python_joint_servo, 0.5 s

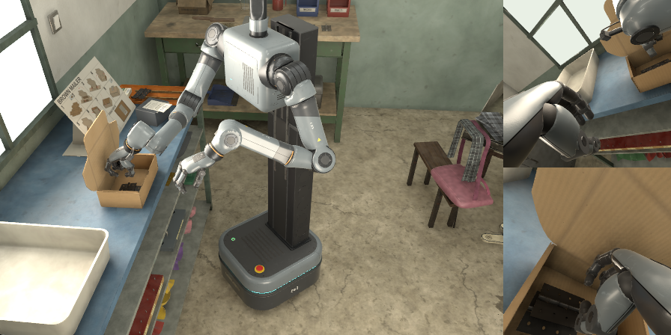R joints 36 2 -35 74 -14 -100 88, 624 -71 919, 0 0 -100, 64 -77 0, 13, tips 17 26 108, 26 65 109, 6 44 73, -13 40 65. L joints -7 33 -8 139 23 -72 15, 490 229 1016, 20 -5 -98, -94 25 -21, 29, tips 16 -24 124, 26 -69 124, 6 -70 124, -15 -70 121. Torso joints 727. Base. Camera 952 1326 1981, -43 -67 -61, -83 56 -2
right.servo_j([0.627, 0.028, -0.619, 1.288, -0.251, -1.749, 1.539])
right.gripper.move(0.013)
right.move_thumb(0.017, 0.026, 0.108)
right.move_index(0.026, 0.065, 0.109)
right.move_middle(0.006, 0.044, 0.073)
right.move_ring(-0.013, 0.040, 0.065)
left.servo_j([-0.130, 0.571, -0.147, 2.425, 0.398, -1.261, 0.270])
left.gripper.move(0.029)
left.move_thumb(0.016, -0.024, 0.124)
left.move_index(0.026, -0.069, 0.124)
left.move_middle(0.006, -0.070, 0.124)
left.move_ring(-0.015, -0.070, 0.121)
torso.move(0.727)
base.move(0.000, 0.000, 0.000)

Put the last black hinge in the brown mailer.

right.servo_j([0.414, 0.153, -0.576, 1.736, -0.308, -1.928, 1.393])
right.gripper.move(0.012)
right.move_thumb(0.017, 0.027, 0.107)
right.move_middle(0.006, 0.044, 0.075)
right.move_ring(-0.013, 0.040, 0.066)
left.servo_j([-0.130, 0.571, -0.146, 2.425, 0.399, -1.262, 0.271])
left.gripper.move(0.030)
left.move_index(0.026, -0.070, 0.125)
base.move(0.000, 0.000, -0.001)
